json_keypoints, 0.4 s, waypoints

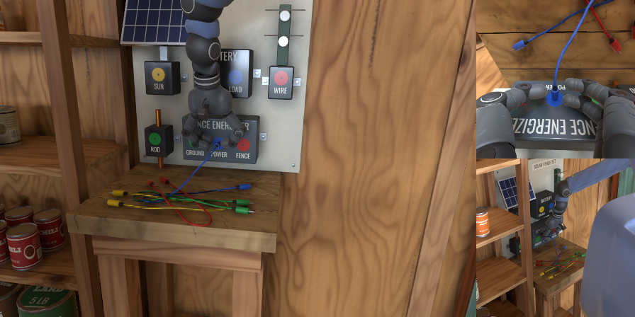R 863 8 871, 35 11 -93, -30 95 0, 26, tips 0 -25 159, 15 24 160, -15 23 160. Camera 160 -465 1093, 83 48 -29, 50 -86 2
{"arm": {"points": [820.5, -4.6, 982.4, 869.9, -13.8, 871.0, 855.8, 30.5, 870.8], "thumb": [0.0, -25.5, 158.5], "index": [15.2, 23.7, 160.3], "middle": [-15.2, 23.3, 159.8]}}

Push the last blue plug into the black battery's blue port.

{"arm": {"points": [810.6, -24.2, 1023.1, 853.4, -41.4, 909.9, 849.8, 4.4, 910.9], "thumb": [0.0, -24.5, 158.5], "index": [15.2, 23.9, 160.2], "middle": [-15.2, 23.5, 159.7]}}
